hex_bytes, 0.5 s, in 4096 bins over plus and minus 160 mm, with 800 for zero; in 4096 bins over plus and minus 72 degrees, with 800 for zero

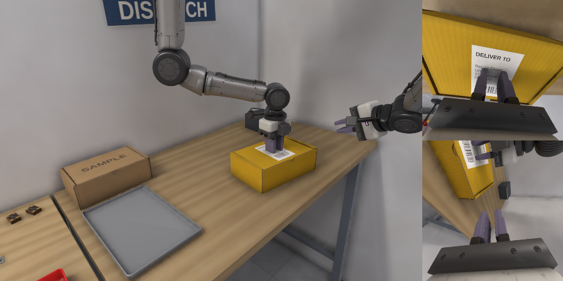R 368 287 725, -49 42 76, -23 -91 36, 12. L 185 377 796, 0 100 1, 84 0 54, 22. Base. Camera 1321, -3 39 92, 100 6 0

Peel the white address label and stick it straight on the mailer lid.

7DE8097FB800800800DEA6AB7F7720800800800C41800800800
